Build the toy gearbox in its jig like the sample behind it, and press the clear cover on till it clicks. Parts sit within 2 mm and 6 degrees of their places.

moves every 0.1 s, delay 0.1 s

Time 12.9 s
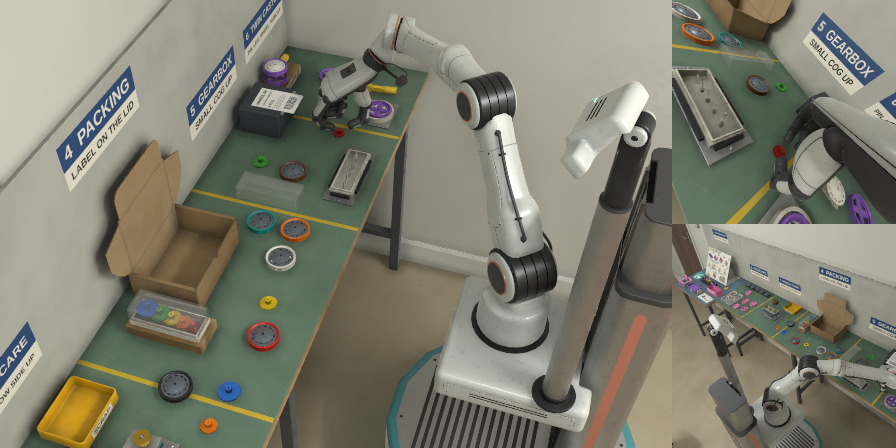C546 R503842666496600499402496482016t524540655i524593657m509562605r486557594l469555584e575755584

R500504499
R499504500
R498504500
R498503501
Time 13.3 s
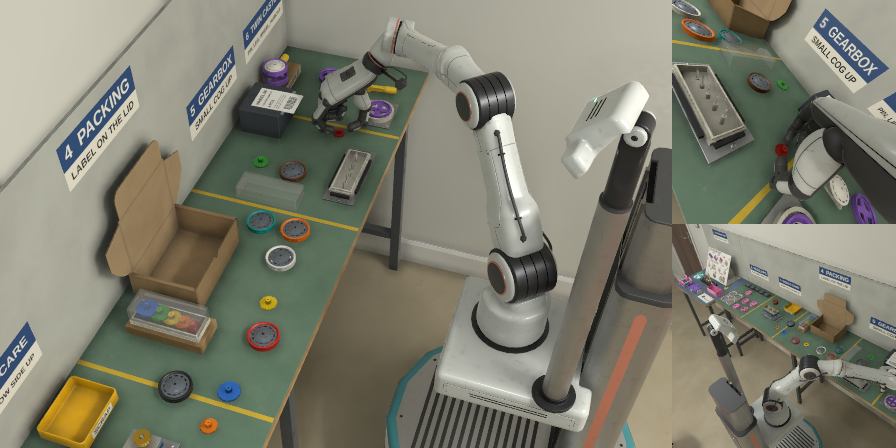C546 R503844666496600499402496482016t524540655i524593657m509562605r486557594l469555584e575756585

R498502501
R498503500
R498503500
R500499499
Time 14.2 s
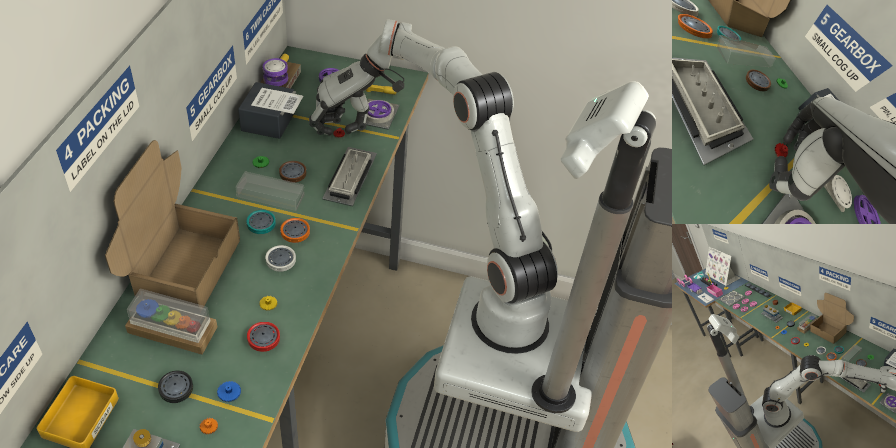C546 R502845666496600499402496482016t524540655i524593657m509562605r486557594l469555584e574757585

R501499499
R502498498
Rt500503500i500497500
Rt500506500i500495500
R501498499t500505500
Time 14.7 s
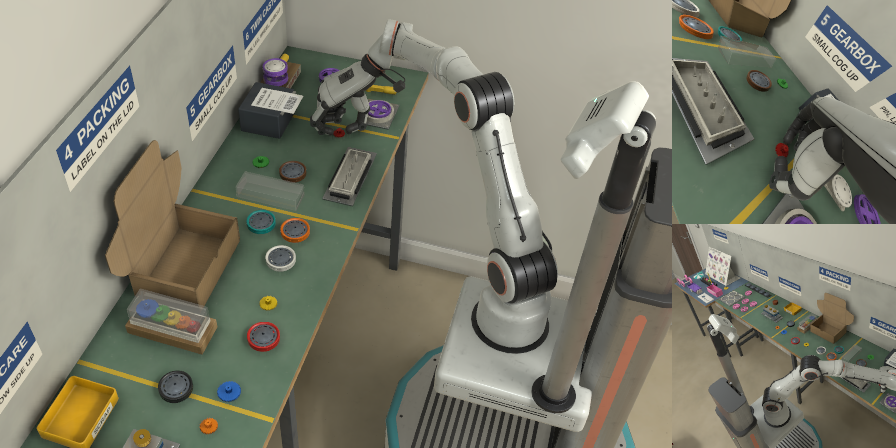C546 R502845666496600499402496482012t524543655i524591657m509562605r486557594l469555584e574757585

Ri501495500
Rt500501500i501495500
Rt500502500i501494500
Rt500498500i500499499
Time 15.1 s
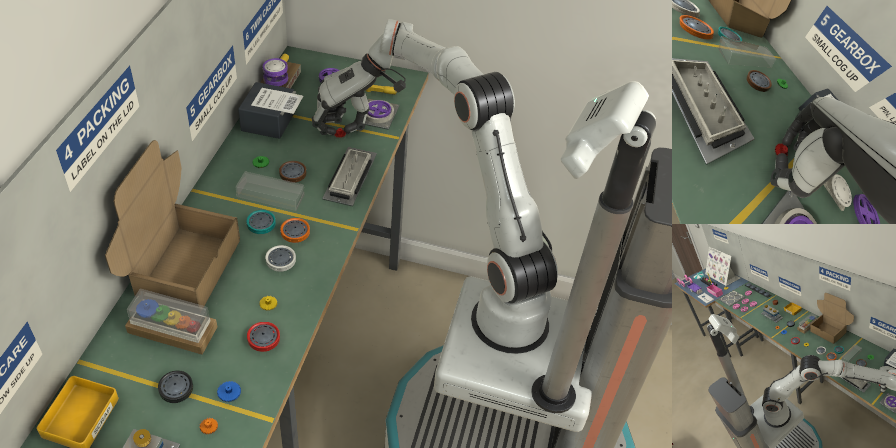C546 R502845666496600499402496482007t524545655i525586658m509562605r486557594l469555584e574756585

Rt500502498i500496497m500500499r500500498l501501499
Rt501507496i501493495m500499495r500500496l501501496
Rt501510496i501491496r500500496
Rm500500495r500500496l501501496
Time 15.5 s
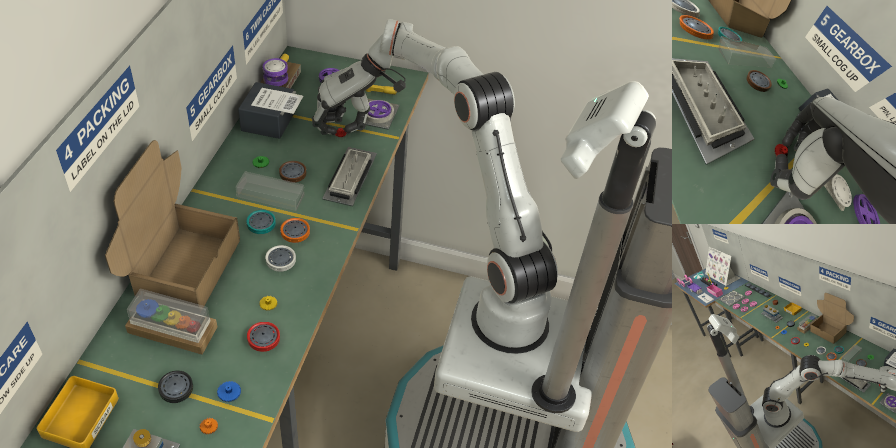C546 R502845666496600499402496482007t524545654i525585656m509561601r486557591l470556581e574756585

Rt501512496i502490496m500500495r500500496l501501496
Rr500500496
Ri502489495m500500496r500501496l500501497
Rm500500496r500501496l500501497
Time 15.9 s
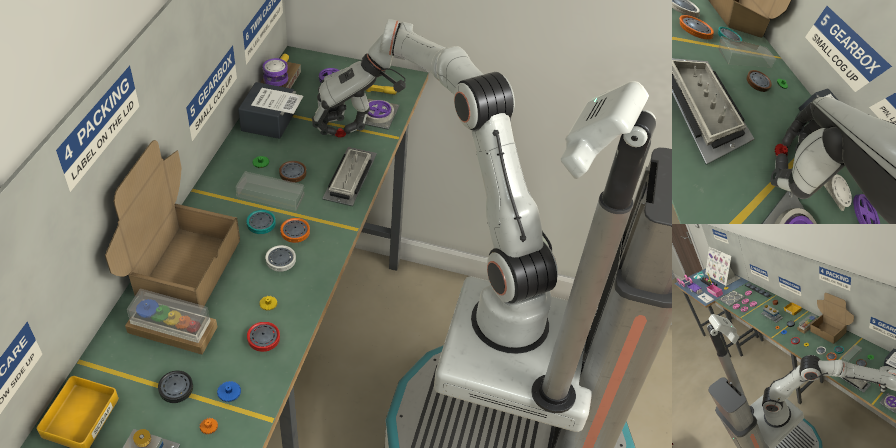C546 R502845666496600499402496482007t524545655i525586657m509561595r486558585l470558577e574756585

R500498499
R500493499m500501496r499501496l500501497
R501487497
R501482484500503500500
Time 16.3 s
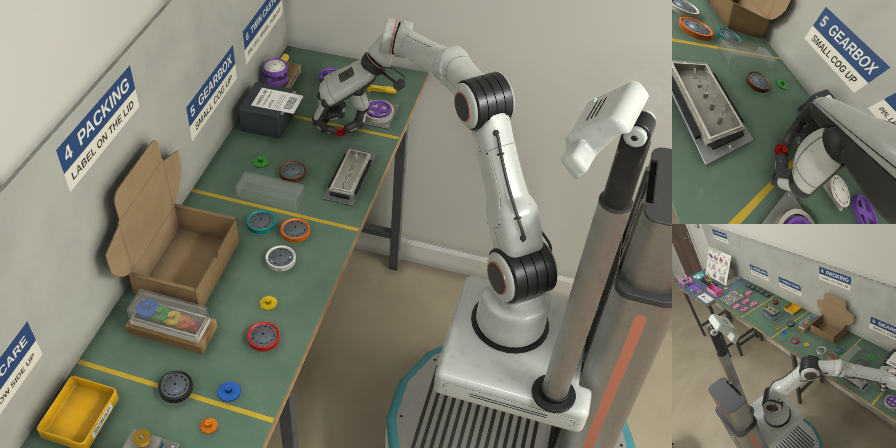C546 R502843666496600499402496482007t524545655i525586657m509562591r486559581l469559573e575756584

R501480468499506500500t501511495m500502498r500502498l500501499
R500479455500508500500
R501481449500508500500
R501484444500508500500
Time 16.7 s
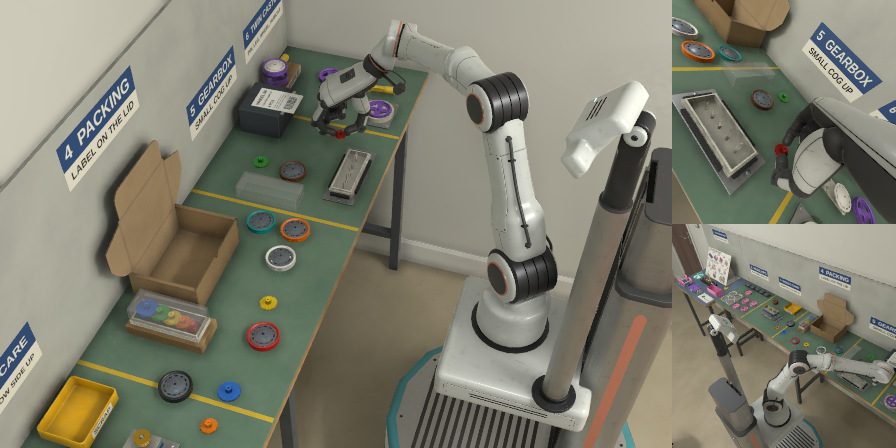C546 R502834648495600500400495493008t524545655i525586657m509564589r486560580l469560572e580744566

R503489445500508500500
R504494443499508500500
R504499445499508500500
R504504451499508499500
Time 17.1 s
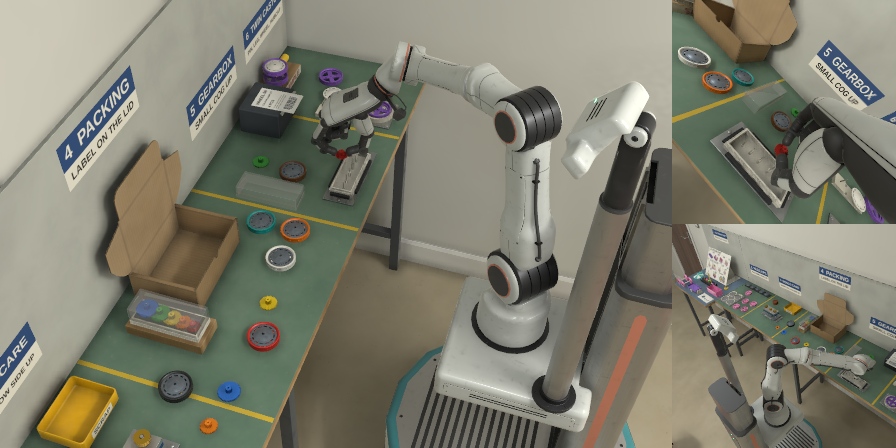C546 R504832624495600501400495506008t524545655i525586657m509564589r486560580l469560572e590737543

R503506460499507499500
R502509477499504500500
R501509492
R500506500
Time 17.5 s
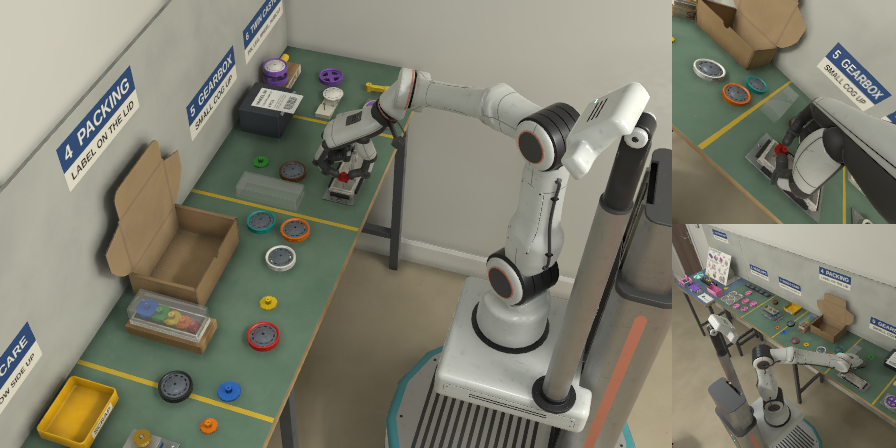C546 R505836613495600501401495513008t524545655i525586657m509564589r486560580l469560572e595737534

hold
hold
hold
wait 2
R501500500
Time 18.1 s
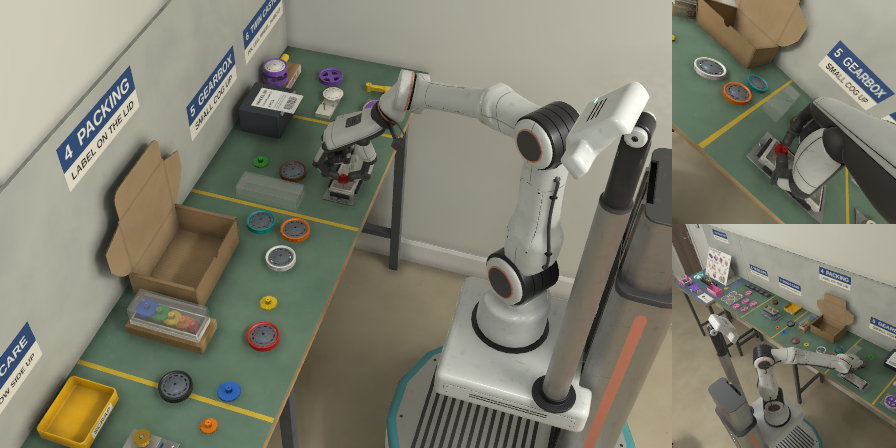C546 R505836613496600500401496512008t524545655i525586657m509564589r486560580l469560572e595737534

R501500501
hold
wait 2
R500501500
R499503500
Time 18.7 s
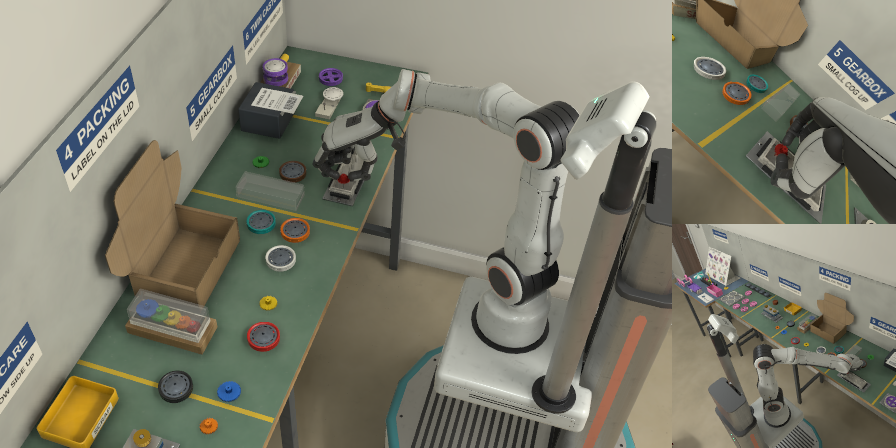C546 R505837614496600500401496512008t524545655i525586657m509564589r486560580l469560572e594737535

R499504499
R500503499
R501502500
R500502500
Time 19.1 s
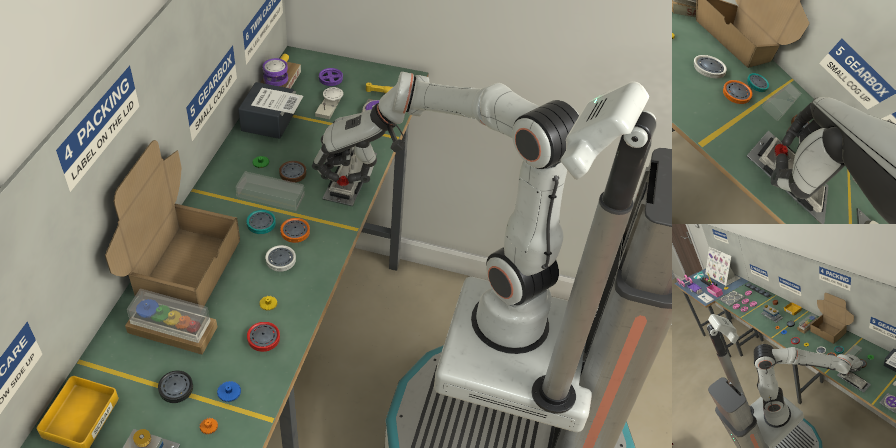C546 R504838613496600500401496512008t524545655i525586657m509564589r486560580l469560572e594737535

R500503500
R500503500
R501504500
R501504500
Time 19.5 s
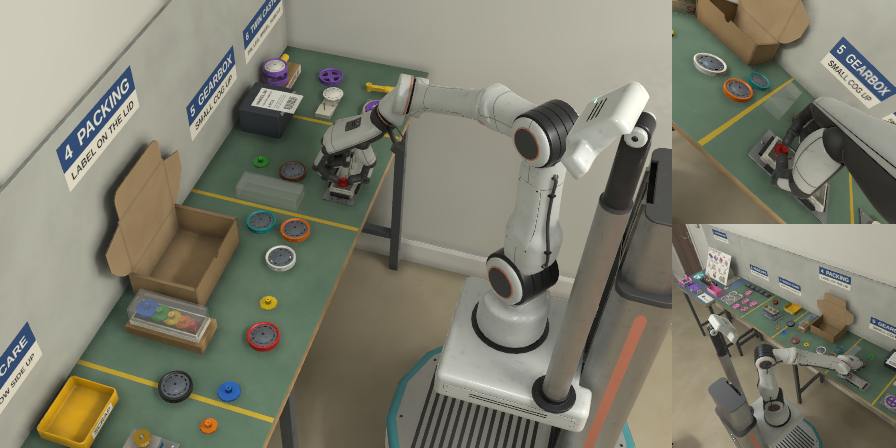C546 R504840613496600500401496512008t524545655i525586657m509564589r486560580l469560572e594737536

R500503500
hold
hold
R500500500
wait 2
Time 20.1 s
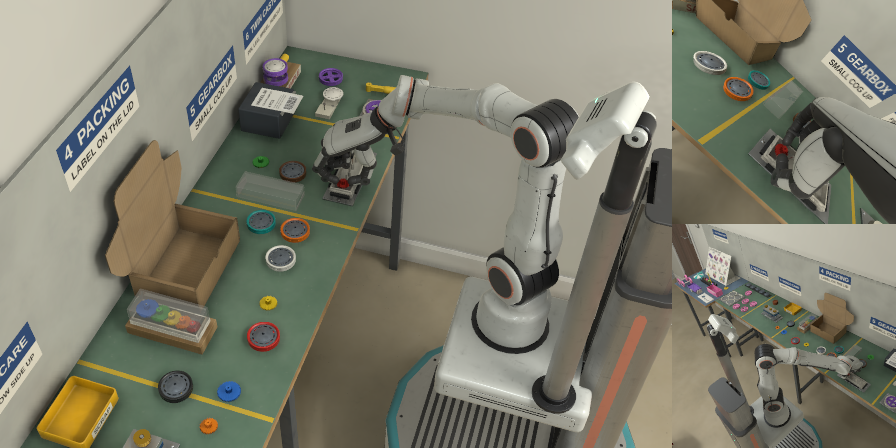C546 R504840614496600500401496512008t524545655i525586657m509564589r486560580l469560572e593737536

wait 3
Rt501506498i501494498
Rt500501500i500499500
R500499499t500499500i500501500
Rt500498500i500502500
Rt500497500i500503500
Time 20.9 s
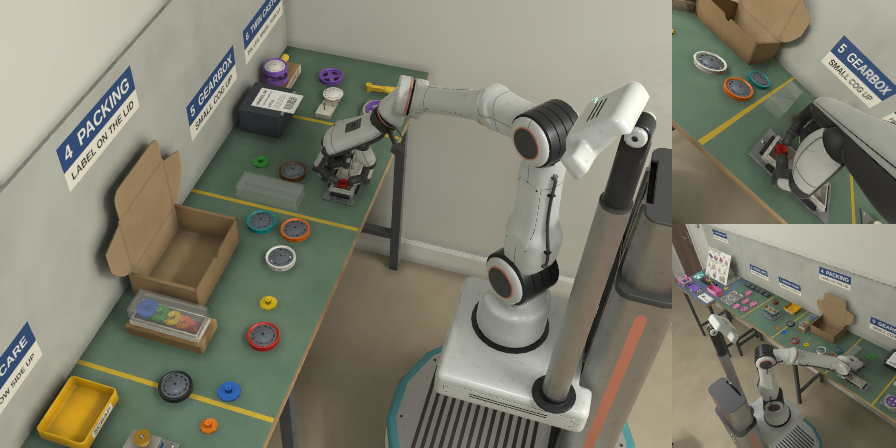C546 R504840613496600500401496512009t524545655i525587657m509564589r486560580l469560572e594737536

Rt500496500i499505500m500499502r500499502l500499502
R501500500
Rt500497500
Rm500500501
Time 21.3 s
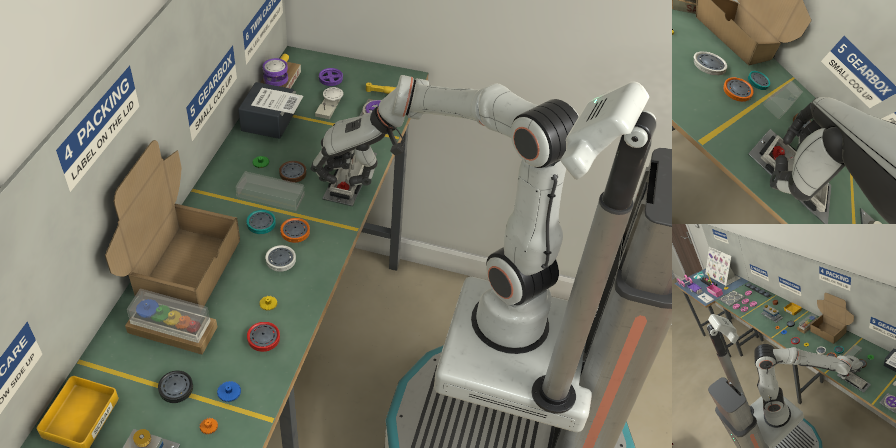C546 R504840613496600500401496512015t524541654i524592657m509563591r486559582l468559574e594737536

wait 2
Rt500499501
R500495500
R500485500
R498479494t500502500m500499504r500499503l501500502
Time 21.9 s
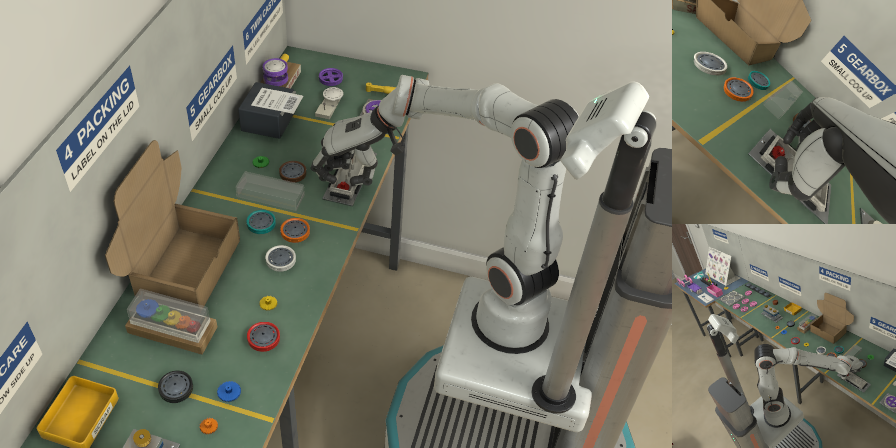C546 R504839613496600500401496512016t524540655i524592657m509563592r486559582l468559574e594737535

R493479482500501500500i500499499m500499508r500500505l500500504
R488484468500502500500t500499500i500502499m500500509r500499505l501498506
R484488458500502500500m500500508l500499504
R482490452500502500500t500498500m500500506r500500503
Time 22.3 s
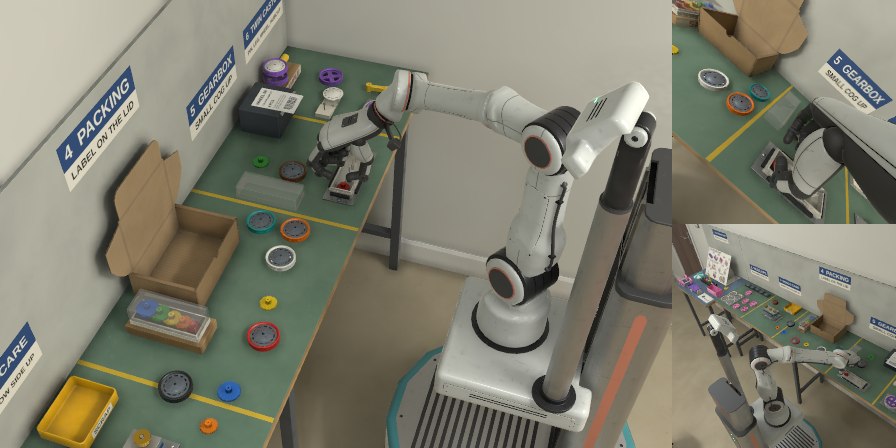C546 R500831604496600501401496514016t524541655i524592657m509562600r486558587l469557579e601737527

R481493449m500500503r500500503l500500502
R480495448500501500500m500500502l501500502
R480497449499502500500r500500503l501500502
R480498449499502501500r500500503l501499502
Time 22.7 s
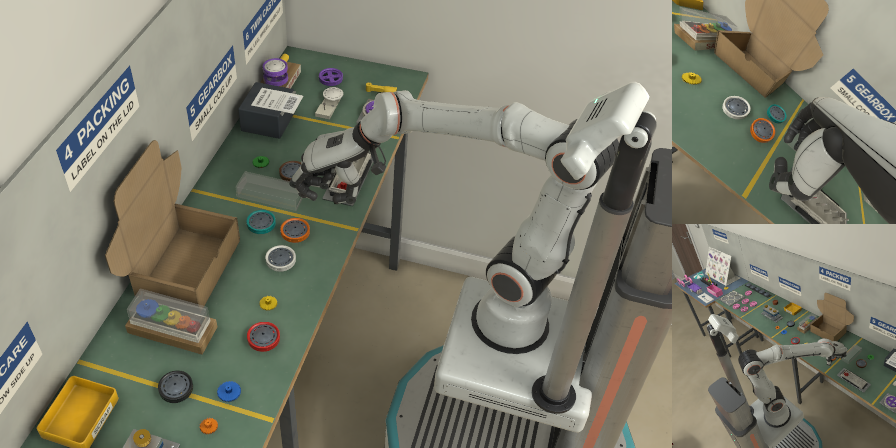C546 R492828582496600502402496517018t524539655i524594657m509562605r486558590l469557582e610738523

R480499449499502501500
R480500447r500499502
R480501448499502501500l500499501
R480501449
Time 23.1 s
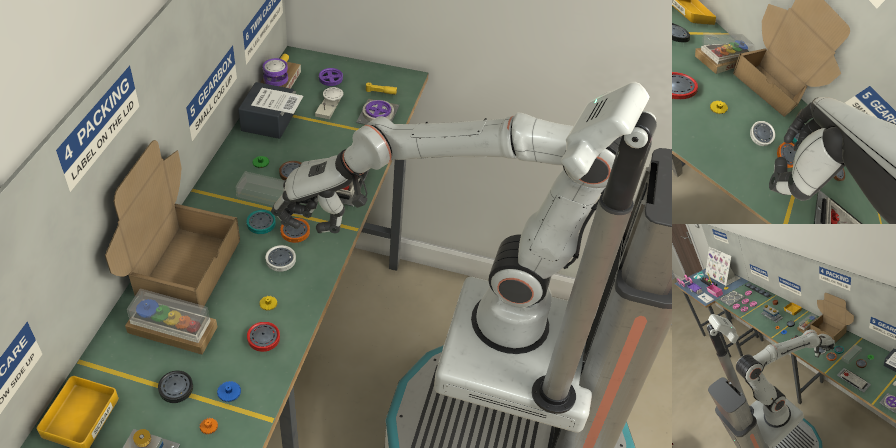C546 R483828559496600502402496519018t524539655i524594657m509562605r486558593l470556584e614739528

R479502448498502500500
R479502448498502500500
R480502448499502501500
R480502449499502501500
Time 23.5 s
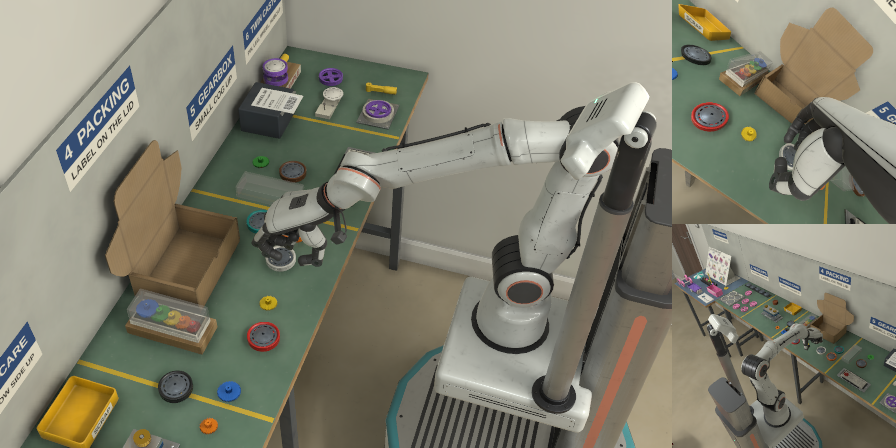C546 R474829537496600502403496522017t524539655i524594657m509562605r486557594l469555584e608737533

R480503449498502501500
R480503449498502500500
R480503448499502500500
R480504448
